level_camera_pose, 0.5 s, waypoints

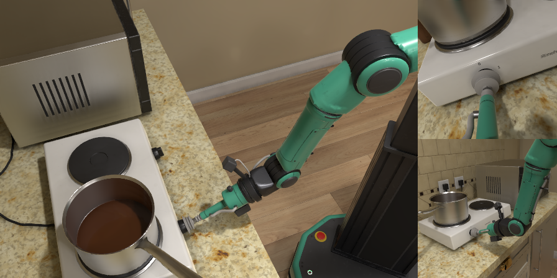R -78 880 471, -85 43 -30, -20 26 94, 40. Camera 915, -1 76 65, 100 1 0
R480720368415543470480526594040

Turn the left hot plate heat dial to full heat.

R480720367415543470522581554040
